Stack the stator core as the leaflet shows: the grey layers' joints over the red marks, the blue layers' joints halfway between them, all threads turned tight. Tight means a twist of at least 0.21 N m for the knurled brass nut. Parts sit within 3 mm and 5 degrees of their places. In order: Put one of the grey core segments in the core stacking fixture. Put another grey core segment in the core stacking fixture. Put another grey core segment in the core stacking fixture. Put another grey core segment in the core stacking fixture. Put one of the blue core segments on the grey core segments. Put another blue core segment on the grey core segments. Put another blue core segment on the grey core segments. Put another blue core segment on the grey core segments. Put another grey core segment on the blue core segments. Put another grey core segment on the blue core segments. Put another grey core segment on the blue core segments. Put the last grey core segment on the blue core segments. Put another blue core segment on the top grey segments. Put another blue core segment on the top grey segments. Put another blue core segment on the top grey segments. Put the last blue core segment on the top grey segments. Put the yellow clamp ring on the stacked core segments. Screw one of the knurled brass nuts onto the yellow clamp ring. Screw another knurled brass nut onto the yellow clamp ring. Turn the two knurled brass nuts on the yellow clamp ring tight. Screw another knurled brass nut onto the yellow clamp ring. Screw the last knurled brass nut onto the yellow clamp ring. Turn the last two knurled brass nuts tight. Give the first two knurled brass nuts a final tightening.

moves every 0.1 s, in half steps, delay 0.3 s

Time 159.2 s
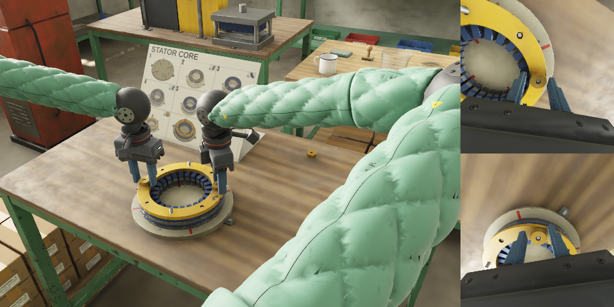C534 R486651441500600501537501407038e571554356 L437651447500600500403500524038e315563443

R502498496502388501500 L501498498500388500500
R500496496502384501500 L501496498500386500500e509500504
R502498496500386500500 L500496496500386500500
R501498498500388500500e496522509 L502496496500388500500e513498505
R501498498500388500500 L501498498499386502500
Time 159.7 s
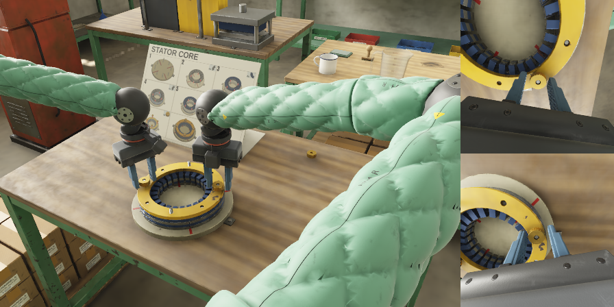C534 R485651441499600501598501482038e572558355 L437651447500600500428500430038e315562443

R501496498500386500500 L501496498499386502500e511498505
R502498496500388500500 L501498498500388500500
R502498496500388500500e497520507 L502496496500388500500e509498504
R500496496500388500500 L502496496500388500500
R499496497500386500500 L502496496500386500500e509498504
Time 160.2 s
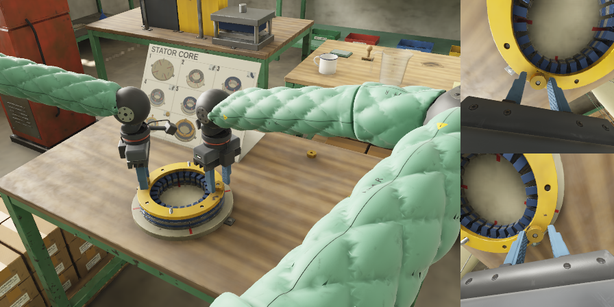C534 R485651441499600499566501575038e573562355 L437651447499600499522499402038e316561443

R501498498500386500500 L501498498500386500500
R503498499500384500500e497518507 L501496498500386500500e514498503
R502498496499386502500 L501496498500388500500
R502496496500388500500 L502496496500386500500e509498504
R502498496500388500500 L500498496500386500500
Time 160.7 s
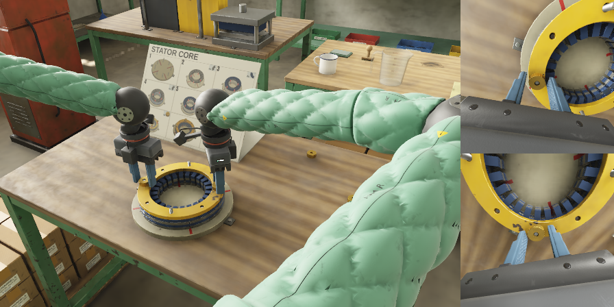C534 R485651441500600499481501598038e574566356 L437651447500600499591499458038e316559443

R501496498500388500500e495514507 L499496497500388500500e514496503
R501498498500388500500 L499498497500388500500
R501496498500398500500 L501496498500398500500
R502498496500416500478e497512507 L502496496500416500478e516500504
R501496498500448500500 L502496496500448500500
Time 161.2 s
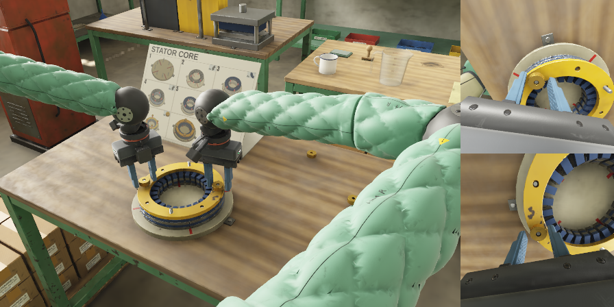C534 R485651441501600499403501526038e574568355 L437651447501600500577500563038e316558442

R499496497500486500500 L502496496500486500500
R507496499501526498500 L500498500502526501500
R507496499500556500500 L502498501502556501500
R507496499500584500500 L503498499500582500500e508510506
R507496499501604498500 L503498499500602500500
